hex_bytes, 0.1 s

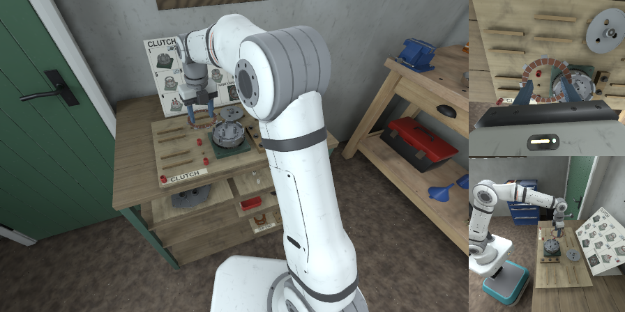R -112 443 566, -1 100 0, 88 1 48, 57. Camera 569, 0 76 66, 100 0 0

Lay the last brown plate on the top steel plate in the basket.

7658E47DE7F3810872755
